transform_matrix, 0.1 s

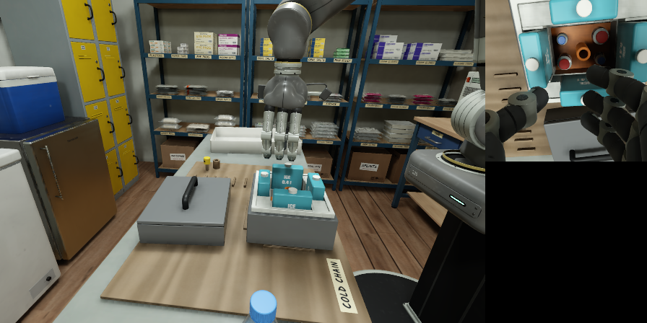R 494 -90 206, -1 0 -100, 28 96 -1, 38, tips 0 -32 176, 30 30 178, 0 29 178, -30 30 178. Base. Camera 620 499 418, -4 -92 -39, -100 4 2
matrix: -0.961 0.275 -0.007 0.494 0.275 0.961 -0.004 -0.090 0.006 -0.006 -1.000 0.206; gripper: 0.038; thumb: 0.000 -0.032 0.176; index: 0.030 0.030 0.178; middle: 0.000 0.029 0.178; ring: -0.030 0.030 0.178
base: 0.000 0.000 0.000

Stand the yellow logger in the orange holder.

matrix: -0.966 0.258 0.012 0.532 0.258 0.966 -0.004 -0.138 -0.013 -0.001 -1.000 0.198; ring: -0.030 0.029 0.178
